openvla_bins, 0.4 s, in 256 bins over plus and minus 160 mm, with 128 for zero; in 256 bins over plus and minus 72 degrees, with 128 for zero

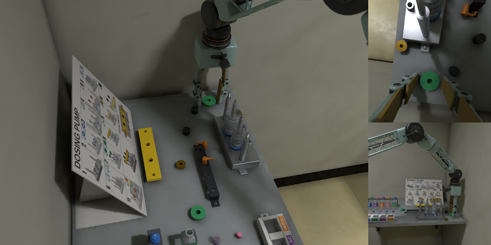R 92 -94 1262, -4 68 73, -98 13 -17, 65. Base. Camera 885, 4 -68 -73

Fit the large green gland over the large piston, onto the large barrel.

128 128 128 128 128 128 67 128 128 128
